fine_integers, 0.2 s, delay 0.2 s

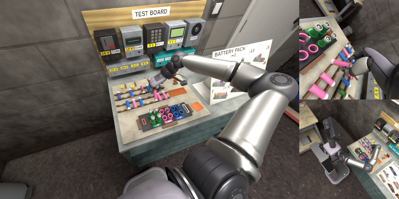R 460 -225 953, 14 -2 -99, 10 99 0, 6, tips 13 25 105, 13 51 105, 5 37 57, -8 35 50. Base. Head -25 52. Camera 119 -34 1386, 56 -26 -79, -42 -91 0
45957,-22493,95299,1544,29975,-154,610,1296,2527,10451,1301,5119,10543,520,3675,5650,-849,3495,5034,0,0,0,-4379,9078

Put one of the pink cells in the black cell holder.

45616,-22608,96343,1524,29621,-214,0,1400,3146,10275,1384,4471,10375,513,3669,5631,-847,3497,5025,-17,-4,1,-4379,9076
